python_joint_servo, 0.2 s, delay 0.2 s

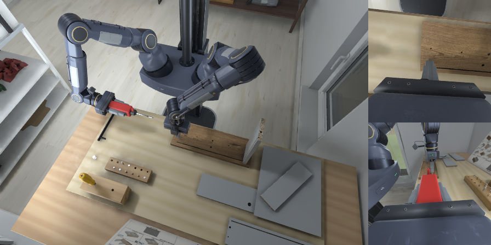R joints 17 46 -21 103 56 89 19, 400 -180 136, -1 98 -19, 100 1 2, 42. L joints 7 46 30 111 -57 51 -117, 414 92 62, 0 0 -100, 0 100 0, 0. Torso joints 560. Base. Camera 856 280 988, -48 -17 -86, -30 95 -2
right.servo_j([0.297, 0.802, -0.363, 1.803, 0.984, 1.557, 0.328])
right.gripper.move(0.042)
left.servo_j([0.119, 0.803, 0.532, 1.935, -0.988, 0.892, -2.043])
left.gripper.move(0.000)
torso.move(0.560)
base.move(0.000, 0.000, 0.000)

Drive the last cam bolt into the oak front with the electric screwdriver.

right.servo_j([0.297, 0.802, -0.362, 1.801, 0.985, 1.560, 0.331])
right.gripper.move(0.032)
left.servo_j([0.107, 0.833, 0.505, 1.936, -1.024, 0.868, -2.016])
